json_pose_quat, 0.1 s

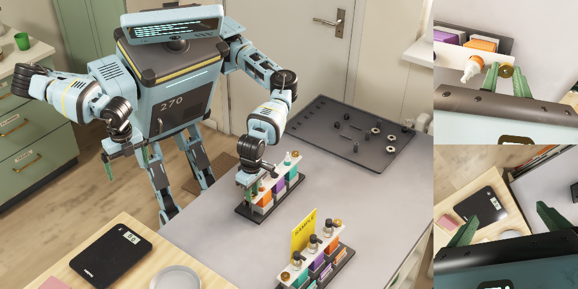R 403 -362 324, 0 0 -100, 0 100 0, 110. L 553 -9 116, 1 -1 -100, 28 -96 1, 27. Base. Camera 1574 -738 1362, -67 40 -63, 55 83 -6
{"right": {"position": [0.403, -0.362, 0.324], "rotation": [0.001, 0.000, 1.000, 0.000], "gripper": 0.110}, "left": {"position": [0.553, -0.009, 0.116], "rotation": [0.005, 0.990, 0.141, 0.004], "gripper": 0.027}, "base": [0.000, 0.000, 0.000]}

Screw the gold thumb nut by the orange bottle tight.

{"left": {"rotation": [0.006, 0.994, -0.112, 0.003], "gripper": 0.000}}
